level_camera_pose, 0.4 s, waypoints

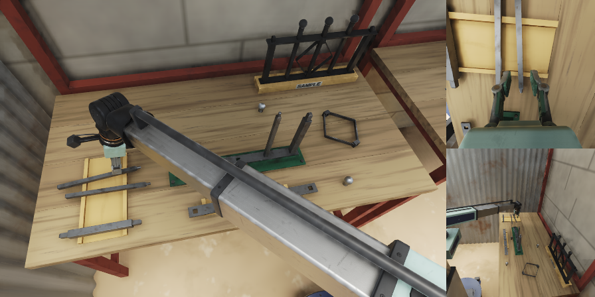R -297 688 364, -25 97 -8, -30 0 95, 38. Base. Camera 761, 2 85 52, 100 -3 0
R426672341475597492470500595038 B500500500

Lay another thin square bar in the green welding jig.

R411683336475597492470500596034
